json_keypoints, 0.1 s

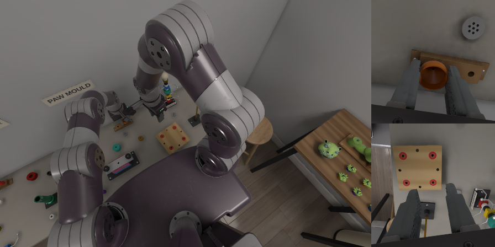R 354 -111 262, 0 0 -100, 96 28 0, 35. L 553 34 41, 1 0 -100, -1 100 0, 35. Base. Camera -4 -33 888, 37 -23 -90, -53 -85 0
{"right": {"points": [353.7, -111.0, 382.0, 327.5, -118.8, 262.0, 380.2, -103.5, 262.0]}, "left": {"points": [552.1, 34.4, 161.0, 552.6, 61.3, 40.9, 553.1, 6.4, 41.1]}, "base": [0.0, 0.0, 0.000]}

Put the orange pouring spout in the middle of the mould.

{"left": {"points": [551.8, 33.8, 165.9, 552.3, 55.7, 45.8, 552.7, 10.8, 46.0]}}
